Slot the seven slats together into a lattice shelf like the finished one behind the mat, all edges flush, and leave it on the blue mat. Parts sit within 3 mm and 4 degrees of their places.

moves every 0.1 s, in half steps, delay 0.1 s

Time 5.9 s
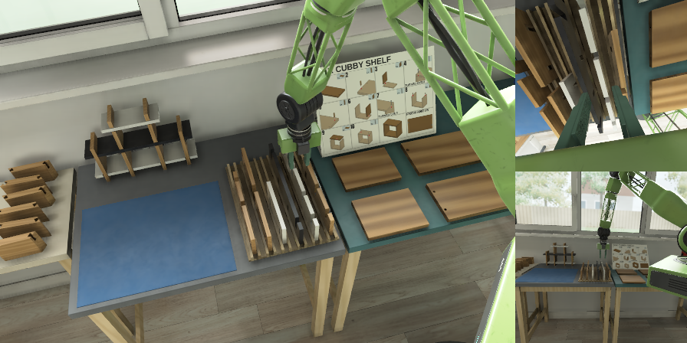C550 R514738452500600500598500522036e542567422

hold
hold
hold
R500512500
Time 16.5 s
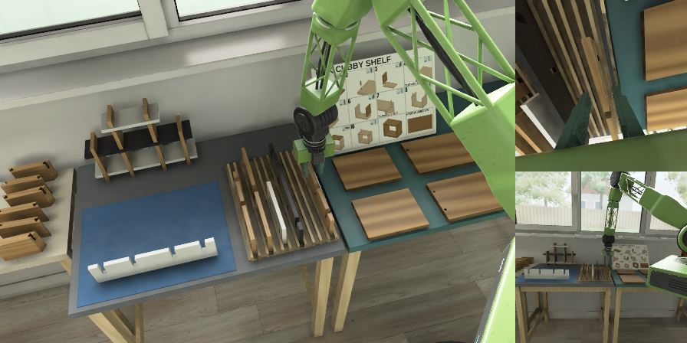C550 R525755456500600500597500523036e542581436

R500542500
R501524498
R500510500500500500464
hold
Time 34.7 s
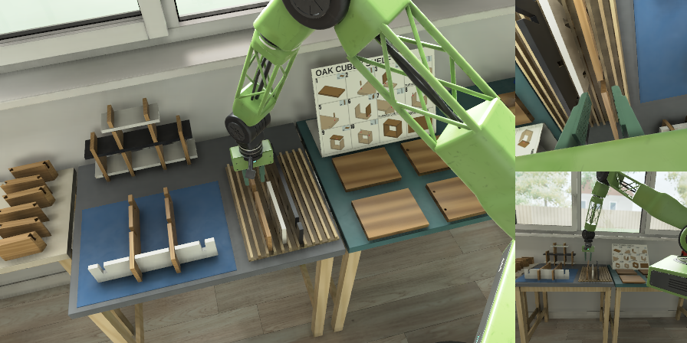C550 R486743445500600500403500477035e525576414

R592510522
R574526518
R552546514
R525564506
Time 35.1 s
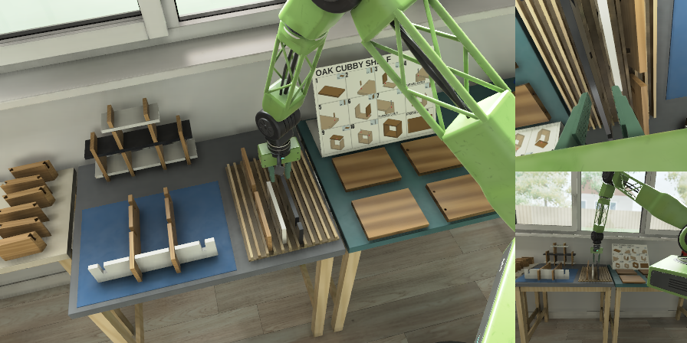C550 R502749449499600500403499477035e531577422

R508570500
R500560500
R500544500
R500524500
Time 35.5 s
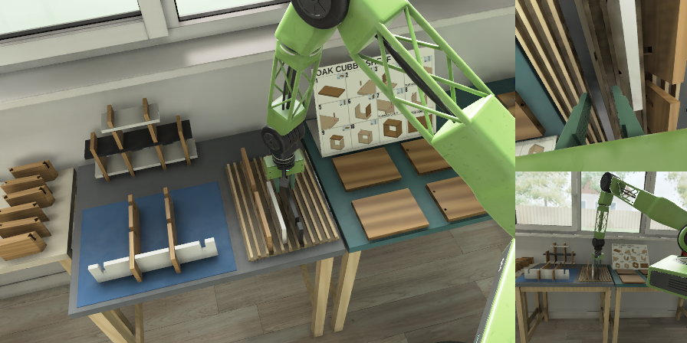C550 R503762449500600500403500477035e526587427

R500512500
hold
R500500500
R500500500500500500464
hold
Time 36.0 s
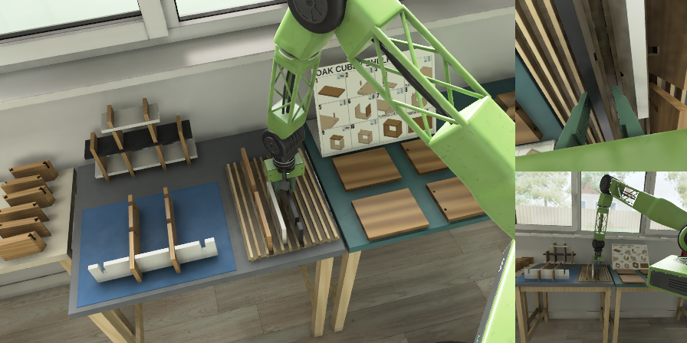C550 R503764449500600500403500477035e526589428

hold
hold
hold
hold
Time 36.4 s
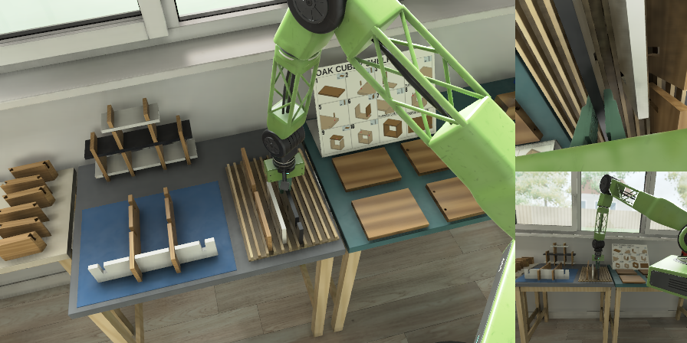C550 R503764449500600500403500477011e526589428

R500498500
R500484500
R500462500
R500432500
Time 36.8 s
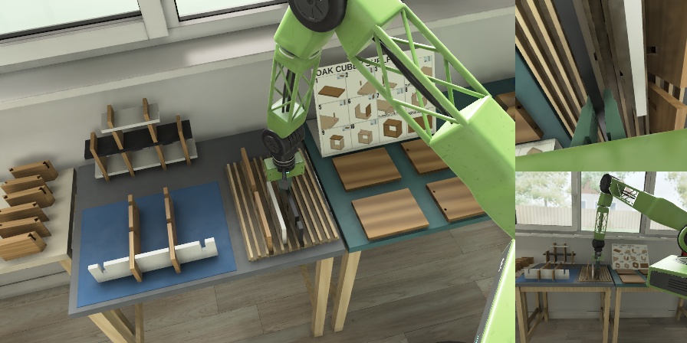C550 R503761449500600500403500477011e526588427

R500410500
R494400498500504500500
R485404493500508500500
R466428488501516498500
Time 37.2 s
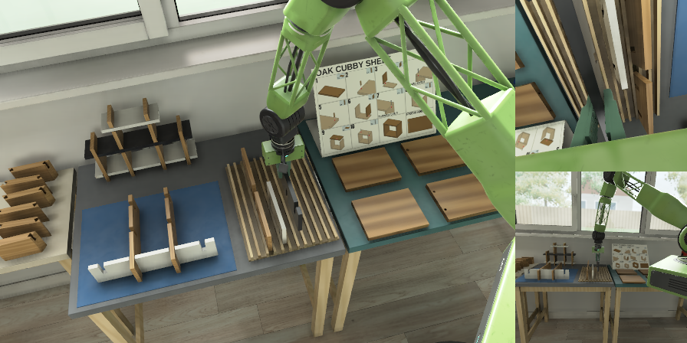C550 R502742449499600500402500479011e533573420

R446454484499524498500
R427480478498530499500
R420494473499536502500
R417500470502538501500
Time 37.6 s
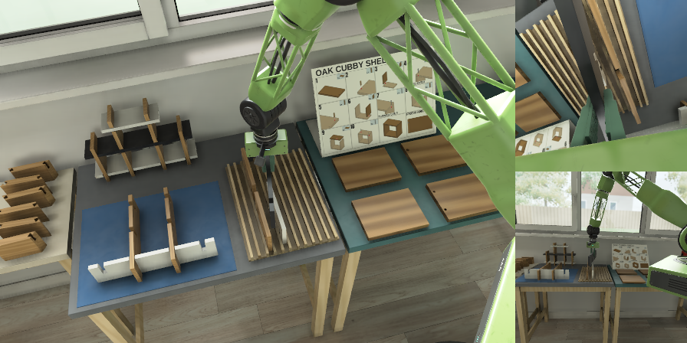C550 R487734444500600500400500503011e529568410

R416502472500538500500
R416502472500538500500
R416500472499536502500
R416498472499536502500
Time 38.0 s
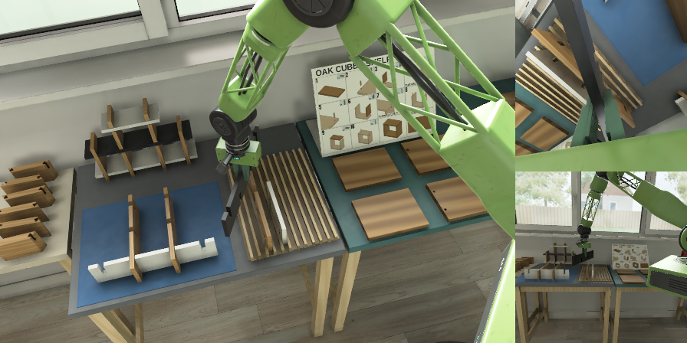C550 R469734438500600500405500531011e519573403

R418500473500538500500
R416500472500538500500
R416500472502538501500
R416500472502538501500
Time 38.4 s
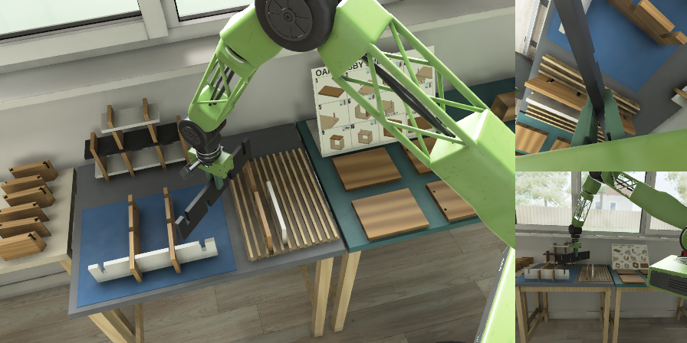C550 R451734432500600500418500558011e510578397

R416502472499536502500
R416500472499536502500
R419498471500538500500
R417500470500538500500
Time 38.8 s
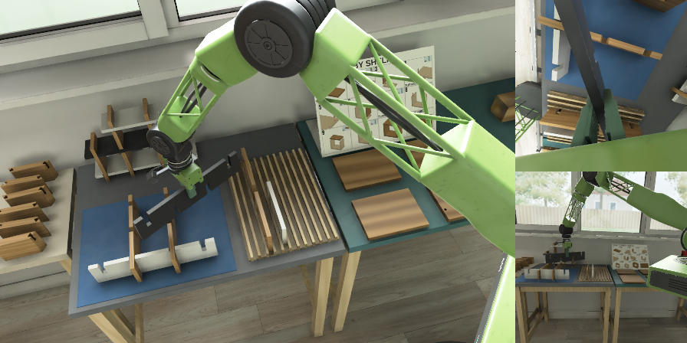C550 R432734425501600500438500579011e502586391

R416500472499538502500
R418500473499538502500
R418500473500536500500
R426508475502532501500
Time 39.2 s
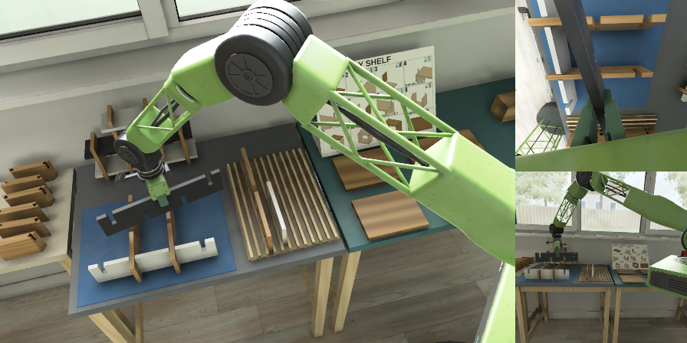C550 R416734420500600500461501592011e496592387

R437518481502528501500
R459528485499518502500
R477534493499510502500
R494524498
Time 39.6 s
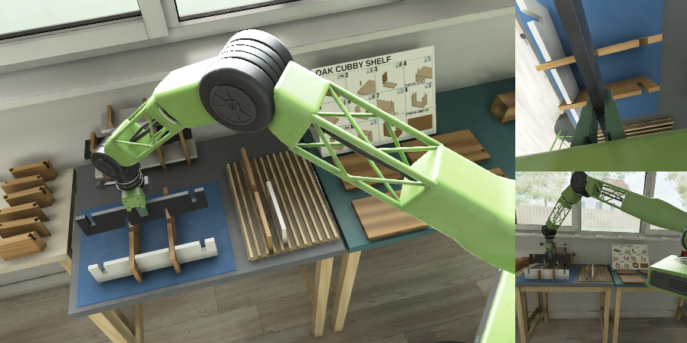C550 R404740416500600500478500598011e487604383

R498510499
hold
hold
hold
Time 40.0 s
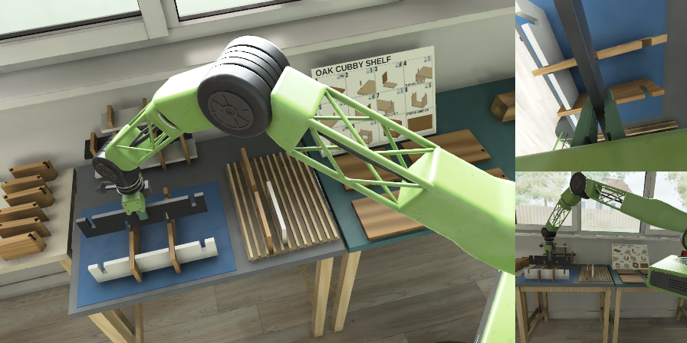C550 R404742416500600500479500598011e487605383

R502498501
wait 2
R502508501
R503520503
R501530502
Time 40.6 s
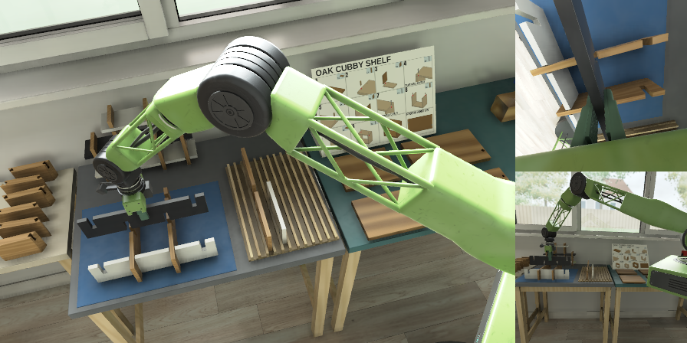C550 R404743416500600500478500598011e487605383

R500536500
R500550500
R500562500
R500566500
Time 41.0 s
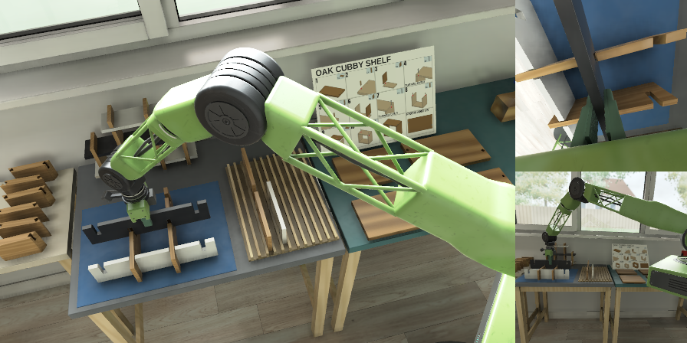C550 R404755416500600500479500598011e484614385

R500558500
R500542500
R500526500
hold
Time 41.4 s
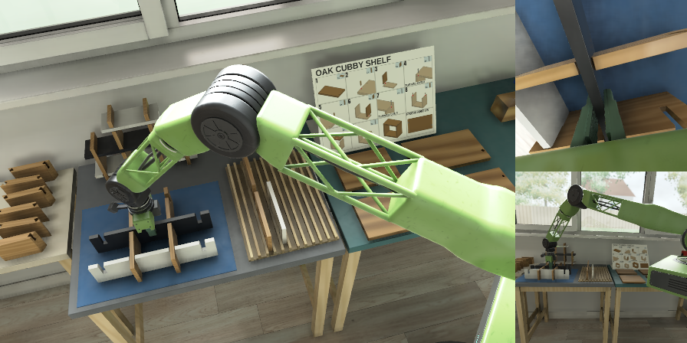C550 R404765417500600500479500598011e482620386

hold
R500502500500500500524
R500504500
hold
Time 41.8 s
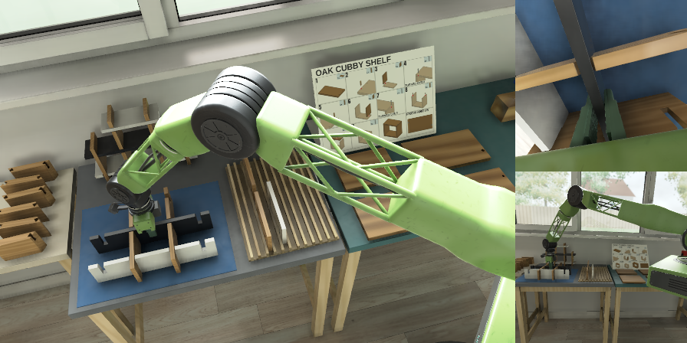C550 R404765416500600500479500598022e481621386

hold
hold
R500490500
R500474500
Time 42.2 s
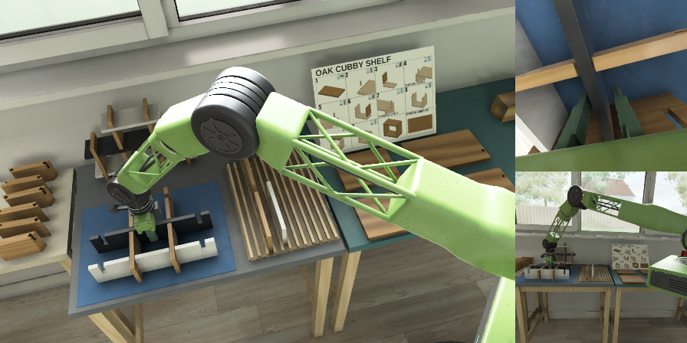C550 R404765416500600500479500598036e481621386

R502446501
R502420501
R510410503500494500500
R522418505500488500500
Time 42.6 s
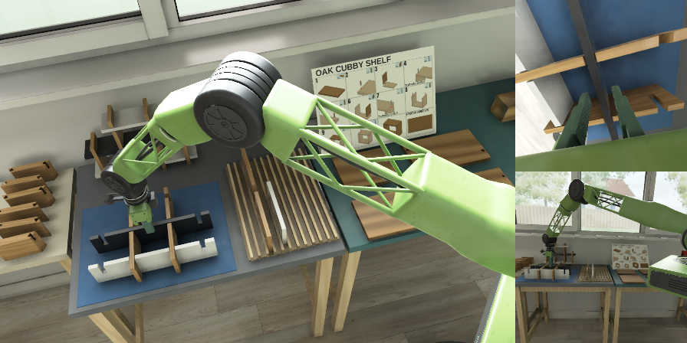C550 R405749417500600500477500597036e486609384

R539442508500480500500
R557466513500472500500
R567486514498466499500
R571496515499464498500
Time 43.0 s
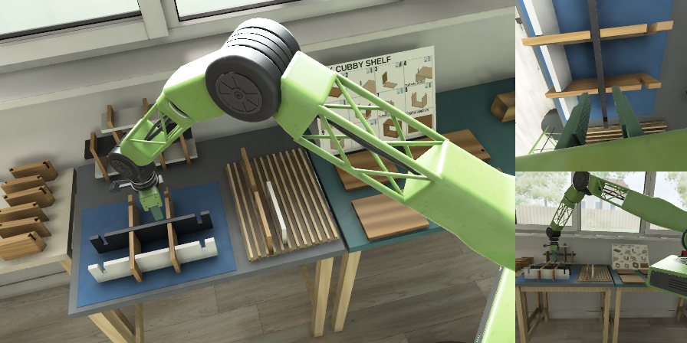C550 R417741419499600500458500591036e493597386

R573500516501464498500
R573502516500464500500
R573500516500464500500
R573498516501464498500
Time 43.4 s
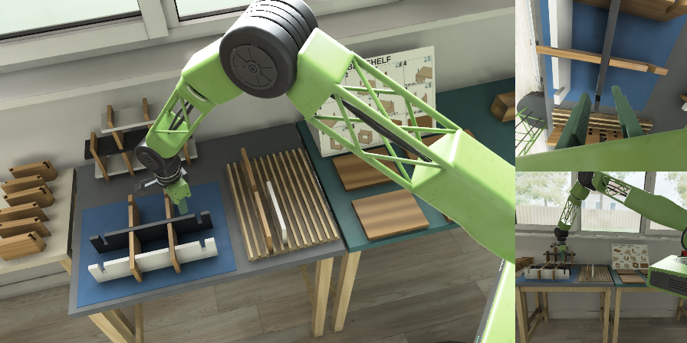C550 R433741423499600500435500576036e499589390

R573498516501462498500
R573500514500462500500
R574502517500464500500
R573500516500464500500
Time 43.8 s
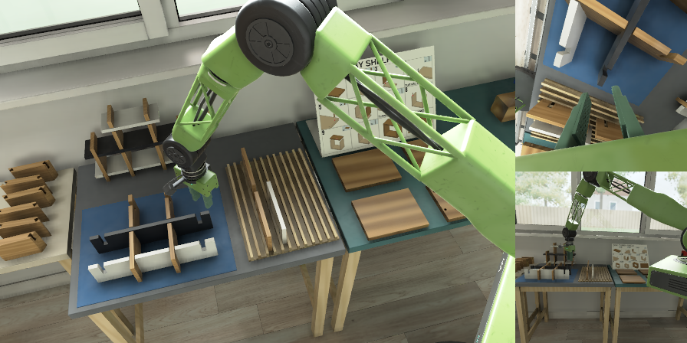C550 R449741426499600500416499554036e506582394

R573500516499464498500
R573500516499464498500
R573500516500464500500
R575498515500464500500
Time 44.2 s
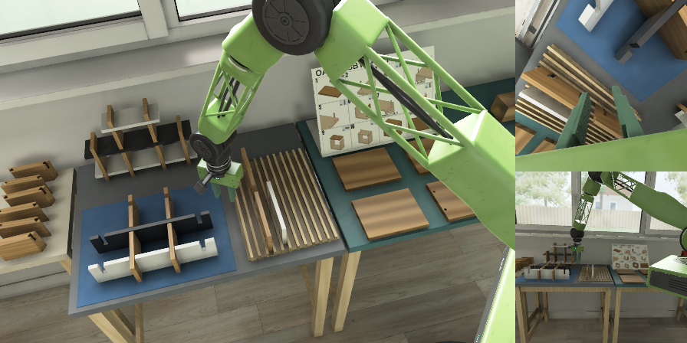C550 R465741429500600500404500529036e513577399

R573500516501464498500
R573500516501462498500
R573500516500462500500
R573500516500464500500
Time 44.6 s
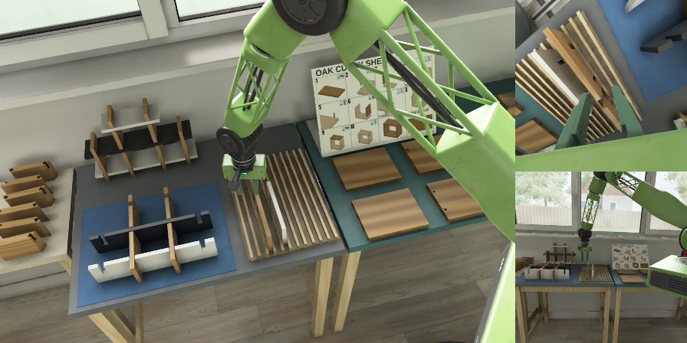C550 R481741433500600500400500501036e521573405

R565504514500468500500
R555510511500472500500
R541520510501480498500
R525530506501488498500
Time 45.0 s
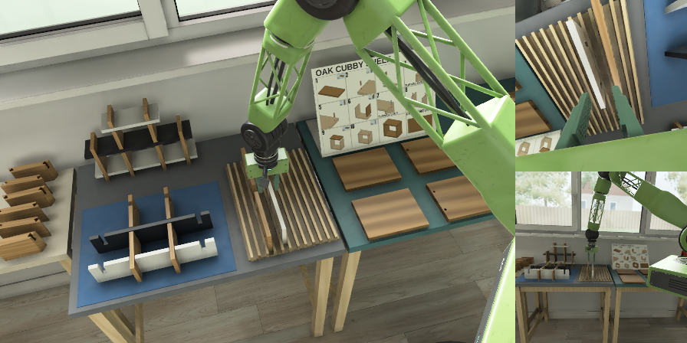C550 R493743435500600500402500480036e525572410

R510528503500494500500
R504516501
R500506500
hold
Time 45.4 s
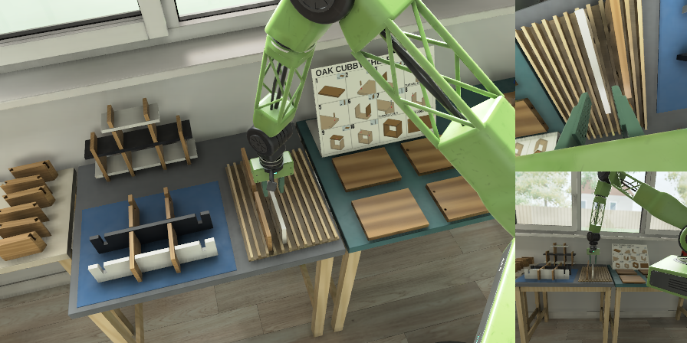C550 R494747436500600500403500477036e524575412

hold
hold
R500514500
R498532499
R498552499
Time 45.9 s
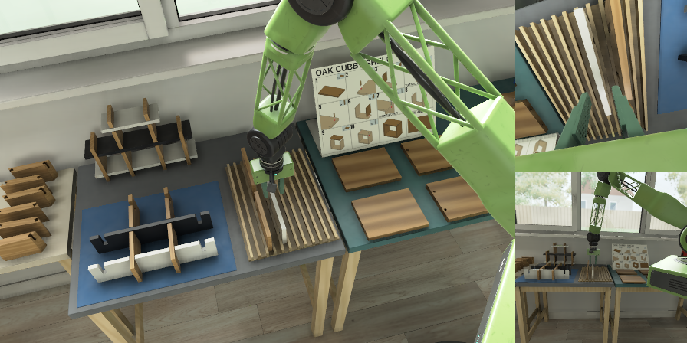C550 R494751436500600500403500477036e523577413

R500562500
R500556500
R500542500
R500522500
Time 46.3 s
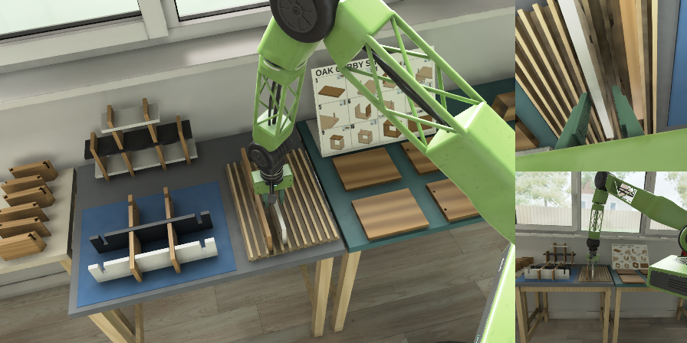C550 R494762436500600500403500477036e518587417

R500512500
hold
hold
R502500501500500500464
hold
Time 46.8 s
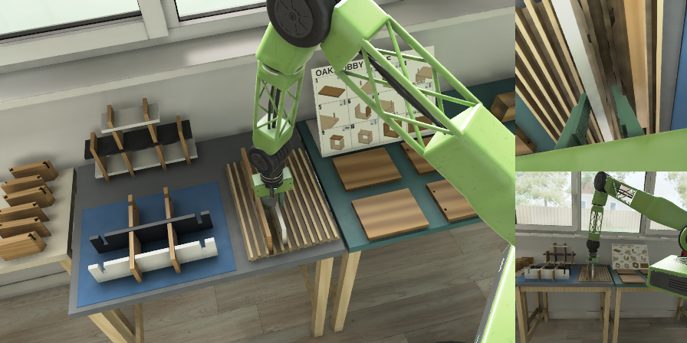C550 R494764436500600500403500477036e517588418

R500500500
hold
hold
hold
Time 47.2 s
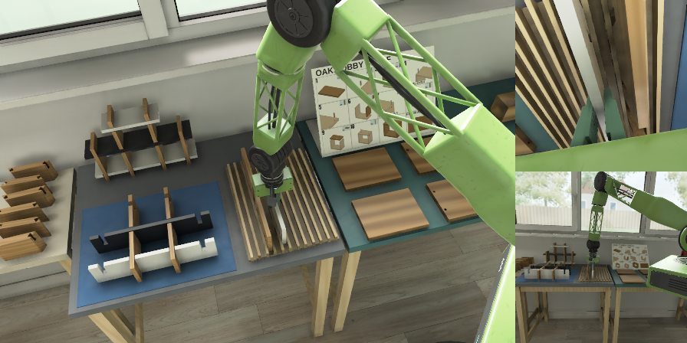C550 R494764436500600500403500477011e517588418

R500496500
R500482500
R500462500
R501434498
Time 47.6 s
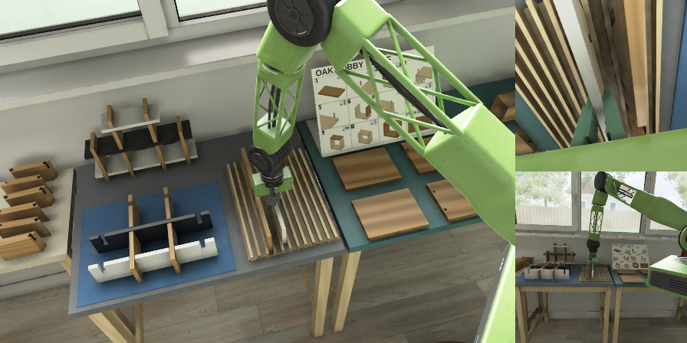C550 R494761436500600500403500477011e519585416

R498412499
R496400501498504499500
R487406500498508499500
R470430501500516500500
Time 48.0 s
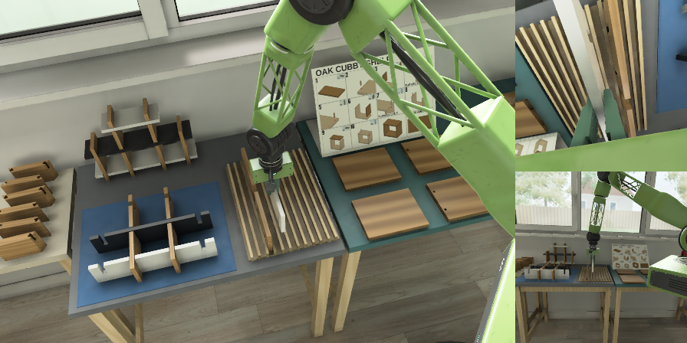C550 R493742436500600500402500479011e527569409

R451454502500524500500
R436480503501530498500
R427494505500536500500
R424502504500538500500
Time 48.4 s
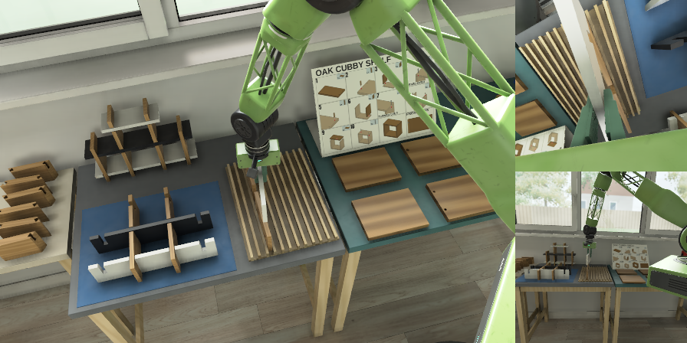C550 R482733436500600500400500499011e524568404

R425502506500538500500
R425502504499538502500
R425500504499538502500
R425500504500538500500
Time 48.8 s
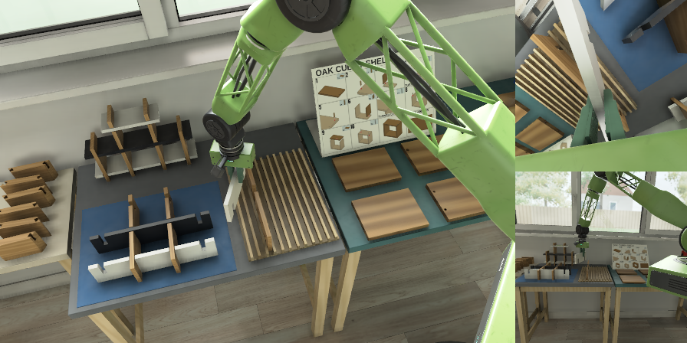C550 R466734437500600500404500528011e517574402

R424502502500538500500
R426500502502538501500
R425500504501538502500
R424500504499538502500
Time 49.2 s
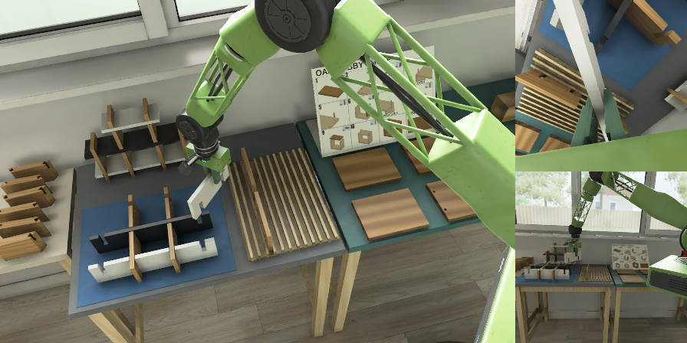C550 R449734438501600500416500555011e510582400

R425502504500538500500
R425502504500538500500
R425500504499538502500
R425500504499538502500
